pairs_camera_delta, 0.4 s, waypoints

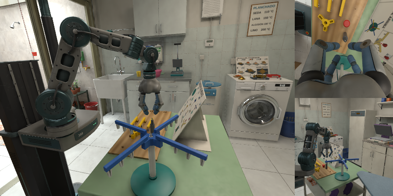R 17 58 724, 4 95 30, 74 17 -65, 40, tips 0 -30 158, 30 0 158, 0 30 158, -29 0 158. Base. Camera 471, -5 -95 -30

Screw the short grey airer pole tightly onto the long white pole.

position x=+5 y=+14 z=+20 rotation rx=-1.5 ry=-31.0 rz=-9.8 grip=+1 thumb thumb_x=+0 thumb_y=+1 thumb_z=+0 index index_x=+1 index_y=+0 index_z=+0 middle middle_x=+0 middle_y=+0 middle_z=+0 ring ring_x=-1 ring_y=+0 ring_z=+0 | base forward=+0 left=+0 turn_left=+0.0
